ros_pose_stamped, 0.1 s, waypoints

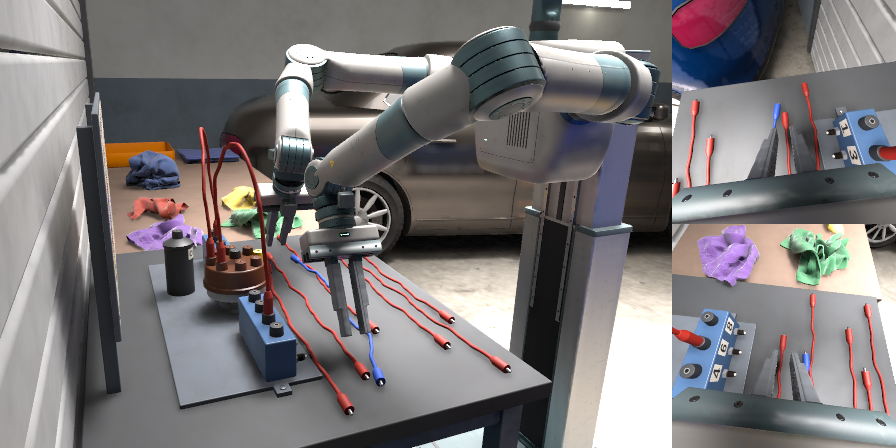R 614 -204 69, 1 -51 -86, -100 3 -3, 22. L 621 263 61, 2 52 -86, 100 0 2, 22. Base. Camera 964 982 471, -38 -88 -28, -92 39 2
right_pose: {position: {x: 0.6141, y: -0.2045, z: 0.0691}, orientation: {x: 0.668, y: -0.695, z: 0.192, w: 0.181}}
right_gripper: {position: 0.0220}
left_pose: {position: {x: 0.6207, y: 0.2629, z: 0.0610}, orientation: {x: -0.680, y: -0.682, z: -0.197, w: 0.182}}
left_gripper: {position: 0.0222}
base: {forward: 0.0000, left: 0.0000, turn_left: 0.000}

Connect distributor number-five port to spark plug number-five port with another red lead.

right_pose: {position: {x: 0.6174, y: -0.2161, z: 0.0488}, orientation: {x: 0.678, y: -0.680, z: 0.198, w: 0.198}}
left_pose: {position: {x: 0.6248, y: 0.2682, z: 0.0496}, orientation: {x: -0.688, y: -0.668, z: -0.203, w: 0.196}}
base: {forward: 0.0000, left: 0.0001, turn_left: 0.000}
